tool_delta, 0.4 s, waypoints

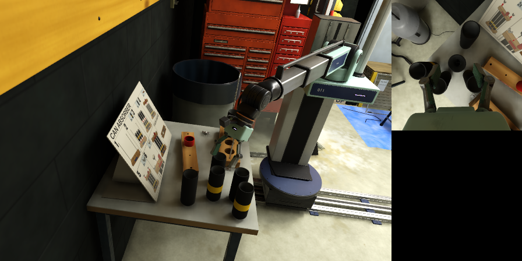R 143 553 693, -36 87 -32, -66 0 75, 71. Camera 731, 5 54 84, 100 -9 0

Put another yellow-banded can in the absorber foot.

R485500567
